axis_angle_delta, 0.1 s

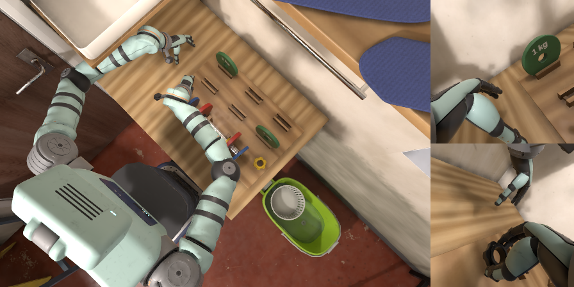R 506 186 65, -1 5 -100, 93 37 1, 41, tips 13 11 105, 18 64 106, 3 65 105. L 605 281 93, -1 -22 -98, -100 -2 2, 81, tips 13 9 104, 17 -88 105, 3 -88 105. Base. Camera 313 -148 1067, 10 10 -99, 65 -76 -1

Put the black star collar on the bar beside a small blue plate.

right position: 0.0 -0.5 2.6; rotation: 0.94 0.21 -0.28 5.3; gripper: 2.6; thumb: 0.2 2.4 -0.5; index: -0.1 -1.4 -0.3; middle: 0.0 -0.7 -0.2
left position: -0.4 -1.0 0.5; rotation: -0.67 0.62 0.40 5.0; thumb: 0.0 0.0 0.0; index: 0.0 0.0 0.0; middle: 0.0 0.0 0.0
base: 0.0 0.0 0.0
